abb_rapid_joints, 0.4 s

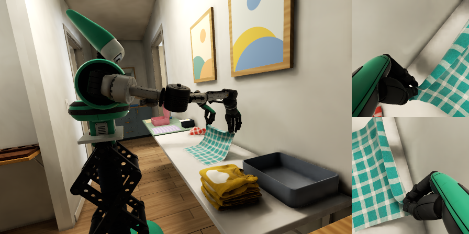R joints 75 24 -70 52 80 -63 -24, 642 -133 151, -10 -11 -99, 68 72 -15, 0, tips 16 42 125, 21 53 126, 6 50 126, -13 47 121, -28 49 109. L joints 69 22 -63 60 56 -68 16, 639 122 150, -17 5 -98, -94 29 18, 0, tips 15 -40 125, 21 -52 126, 3 -49 125, -13 -47 122, -28 -49 109. Torso joints 330. Base. Camera 102 -948 408, 27 95 -16, 95 -29 -9
T_ROB_R: MoveAbsJ [74.6,23.6,-70.2,51.9,80.2,-62.6,-23.9], vmax, fine, tool0;
T_ROB_R: g_MoveTo 0.0;
T_ROB_R: Set_thumb [15.7,41.6,124.8];
T_ROB_R: Set_index [21.2,52.5,125.9];
T_ROB_R: Set_middle [5.5,50.0,125.8];
T_ROB_R: Set_ring [-12.5,46.8,121.5];
T_ROB_R: Set_little [-27.7,48.8,109.1];
T_ROB_L: MoveAbsJ [69.3,22.2,-62.8,60.2,55.5,-68.0,15.9], vmax, fine, tool0;
T_ROB_L: g_MoveTo 0.0;
T_ROB_L: Set_thumb [14.9,-39.6,124.7];
T_ROB_L: Set_index [21.5,-51.7,126.1];
T_ROB_L: Set_middle [2.6,-48.8,125.4];
T_ROB_L: Set_ring [-12.7,-46.6,121.7];
T_ROB_L: Set_little [-28.0,-49.0,109.5];
Set_torso [329.8];
Set_base [0.0,0.0,0.0];

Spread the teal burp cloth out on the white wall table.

T_ROB_R: MoveAbsJ [74.4,23.0,-70.1,50.6,80.1,-61.8,-24.8], vmax, fine, tool0;
T_ROB_R: Set_thumb [20.1,81.0,102.3];
T_ROB_R: Set_index [19.1,30.0,114.6];
T_ROB_R: Set_middle [4.9,38.3,119.3];
T_ROB_R: Set_ring [-12.5,47.6,121.4];
T_ROB_R: Set_little [-27.6,48.8,109.1];
T_ROB_L: MoveAbsJ [69.2,21.8,-62.9,59.3,55.2,-67.2,15.6], vmax, fine, tool0;
T_ROB_L: Set_thumb [20.4,-79.7,102.1];
T_ROB_L: Set_index [18.3,-25.7,112.8];
T_ROB_L: Set_middle [5.0,-39.0,119.7];
T_ROB_L: Set_ring [-12.7,-46.5,121.7];
T_ROB_L: Set_little [-27.7,-49.6,109.4];
Set_base [0.0,-0.1,0.0];
